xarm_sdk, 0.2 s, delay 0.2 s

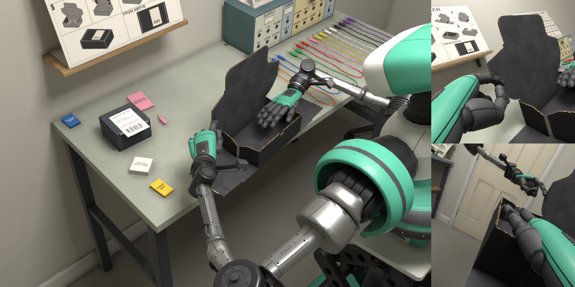R 465 -88 857, -26 46 -85, -2 88 48, 30, tips 56 104 75, 27 143 97, 5 154 102, -17 145 98, -40 123 85. L 495 179 945, 31 -62 -72, -71 35 -61, 0, tips 33 -78 94, 29 -109 121, 5 -40 64, -10 -37 58, -21 -37 55. Base. Camera -211 848 1862, 53 -50 -68, -69 -73 0
right.set_servo_cartesian([465.0, -88.0, 856.9, 150.8, -12.5, -171.6])
right.set_gripper_position(263)
right.move_thumb(56.1, 103.7, 74.7)
right.move_index(26.9, 143.1, 97.0)
right.move_middle(4.6, 153.7, 102.2)
right.move_ring(-17.5, 144.6, 97.6)
right.move_little(-39.8, 122.8, 84.6)
left.set_servo_cartesian([495.0, 178.5, 944.7, -139.5, -19.5, -132.0])
left.set_gripper_position(0)
left.move_thumb(32.7, -77.8, 94.3)
left.move_index(29.4, -109.3, 121.2)
left.move_middle(5.4, -40.0, 64.1)
left.move_ring(-9.7, -37.5, 58.3)
left.move_little(-21.5, -37.5, 54.5)
base.move(0.0, 0.0, 0.0)

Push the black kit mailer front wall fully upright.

right.set_servo_cartesian([462.4, -87.2, 846.2, 149.8, -13.8, -171.4])
right.set_gripper_position(271)
right.move_thumb(56.2, 103.8, 74.9)
right.move_index(26.9, 143.0, 97.1)
right.move_little(-39.8, 123.1, 84.3)
left.set_servo_cartesian([504.0, 181.5, 944.3, -139.6, -19.5, -131.8])
left.move_thumb(32.9, -78.2, 94.7)
left.move_index(29.2, -109.6, 121.1)
left.move_middle(5.4, -39.9, 63.8)
left.move_ring(-9.8, -37.8, 58.9)
left.move_little(-21.9, -37.3, 55.2)
